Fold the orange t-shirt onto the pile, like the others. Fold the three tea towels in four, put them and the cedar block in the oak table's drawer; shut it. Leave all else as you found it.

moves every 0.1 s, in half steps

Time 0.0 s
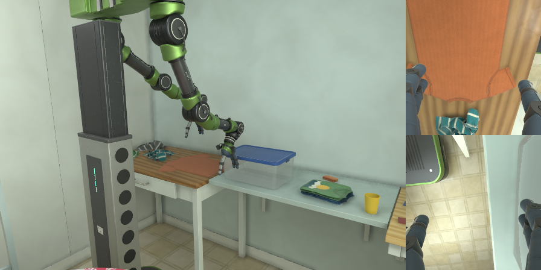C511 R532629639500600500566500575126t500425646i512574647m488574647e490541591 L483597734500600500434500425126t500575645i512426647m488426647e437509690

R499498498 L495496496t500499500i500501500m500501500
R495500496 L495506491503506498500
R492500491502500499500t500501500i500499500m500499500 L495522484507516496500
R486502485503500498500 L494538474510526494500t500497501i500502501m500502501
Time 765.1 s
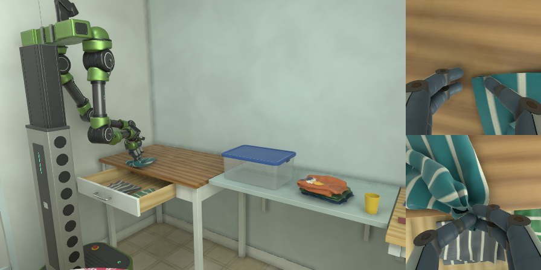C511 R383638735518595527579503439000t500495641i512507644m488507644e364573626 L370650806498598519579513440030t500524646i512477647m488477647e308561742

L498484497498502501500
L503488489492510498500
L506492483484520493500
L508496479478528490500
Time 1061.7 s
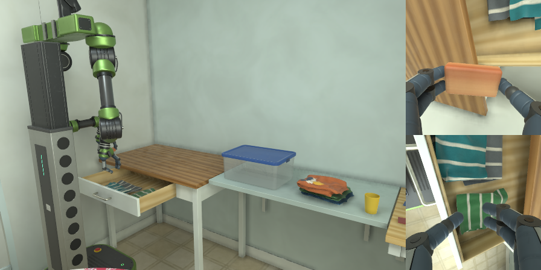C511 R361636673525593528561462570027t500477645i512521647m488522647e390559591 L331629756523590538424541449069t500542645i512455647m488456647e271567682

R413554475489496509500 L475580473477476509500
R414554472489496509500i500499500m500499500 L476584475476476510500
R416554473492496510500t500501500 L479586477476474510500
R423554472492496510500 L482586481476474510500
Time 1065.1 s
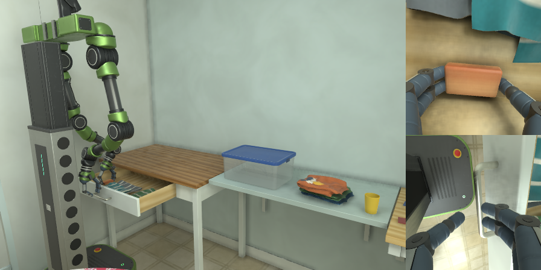C511 R335667661519595524559469574023t500479645i512519647m488519647e394566616 L325681749495600504438500422069t500542645i512456647m488456647e298568711

hold
L499502498
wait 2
Lt500482498i500514498m500519497
Lt500484499i500513499m500518498
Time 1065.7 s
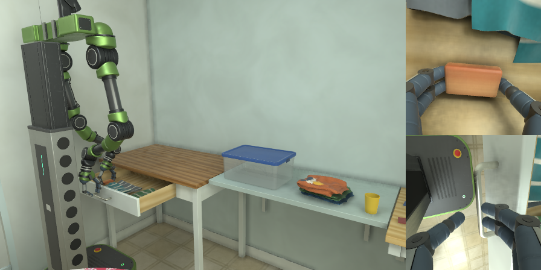C511 R335667661519595524559469574023t500479645i512519647m488519647e394566616 L325681749495600504438501422069t500542645i512456647m488456647e297568711

Lt500492500i500507500m500509500
Lt500499499i500500501m500499500
Lt500501499i500498500m500498500
L499500498t500502499i500496500m500497500
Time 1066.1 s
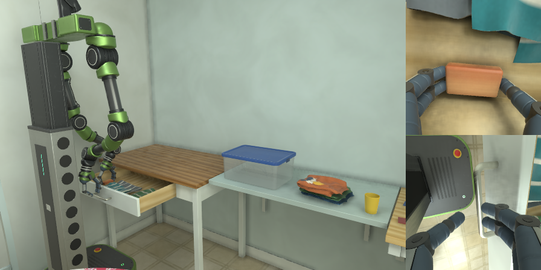C511 R335667661519595524559469574023t500479645i512519647m488519647e394566616 L325681749495600504438500422072t500545645i512455647m488455646e297568711

Lt500501500m500497500
hold
Li500497500m500500501
Lm500501500
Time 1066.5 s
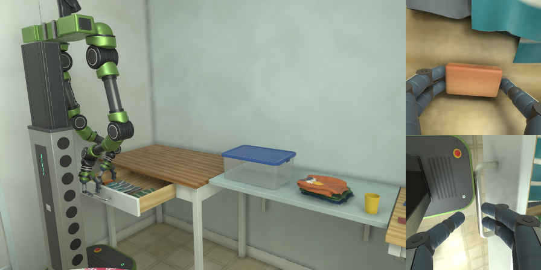C511 R335667661519595524559469574023t500479645i512519647m488519647e394566616 L325681749495600504438500422076t500546645i512454646m488453647e298568711

Lt500504500i500493500m500499500
Li500493501
Li500493501m500498500
hold
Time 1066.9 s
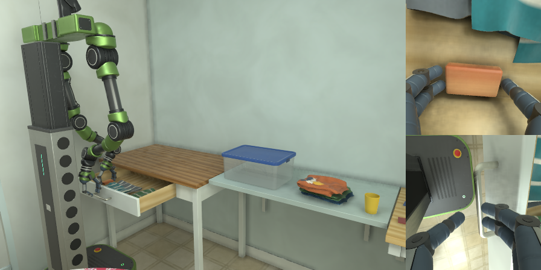C511 R335667661519595524559469574023t500479645i512519647m488519647e394566616 L325681749495600504438500422082t500549645i512448647m488452647e298568711

L499494498t500502501i500496500m500499500
L499486498m500499500
L499472498i500500499m500498500
L499458498i500504500
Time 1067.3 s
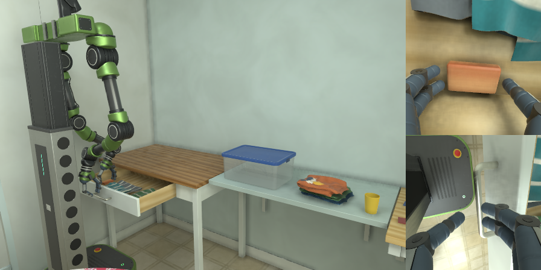C511 R335667661519595524559469574023t500479645i512519647m488519647e394566616 L325679749495600504438500422086t500551646i512446647m488451647e296568710

L498444497503500498500i500505500m500499500
L498434497509500495500
L494426494511500491500
L493416492513500490500
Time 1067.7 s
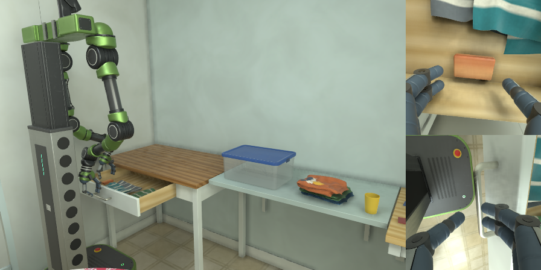C511 R335667661519595524559469574023t500479645i512519647m488519647e394566616 L324668749498600508438505422084t500551646i512450647m488450647e290570701

L492410491514500489500
L495408491514500489500
L496410493518500487500
L500414496519500484500
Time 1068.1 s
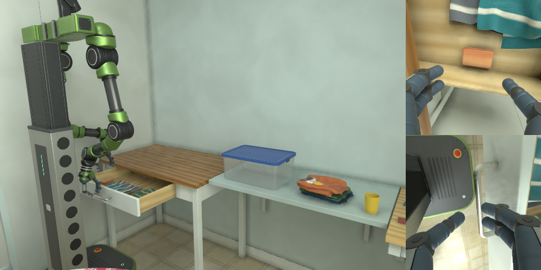C511 R335667661519595524559469574023t500479645i512519647m488519647e394566616 L324653748505598517439516423084t500551646i512450647m488450647e281569690

L503418498522500482500
L508422502524500481500
L510424506524500481500
L514426508524500481500
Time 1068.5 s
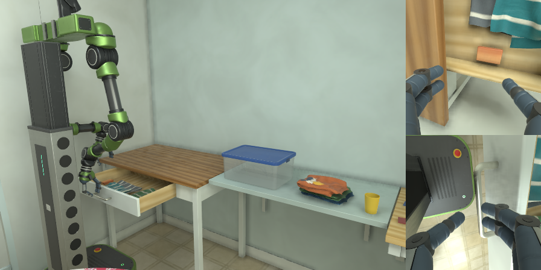C511 R335667661519595524559469574023t500479645i512519647m488519647e394566616 L325640749515595529441532426084t500551646i512450647m488450647e273567682

L512440509521500485500
L508462505
L504484502
hold
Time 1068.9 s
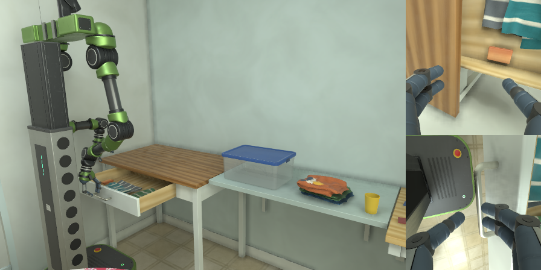C511 R335667661520595524559469574023t500479645i512519647m488519647e394566616 L327634750520591536443541428084t500551646i512450647m488450647e269566678

hold
hold
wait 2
R504510507505500497500t500501500
R510522513510500494500
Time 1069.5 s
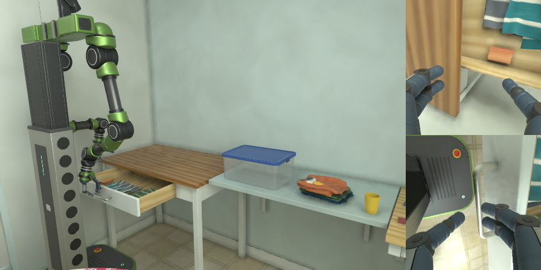C511 R335667661520595525559468574023t500479645i512519647m488519647e394566616 L327634750520591536443541428084t500551646i512450647m488450647e269566678

R512534516
R514538515
R510538513
R509534511i500499500m500499500
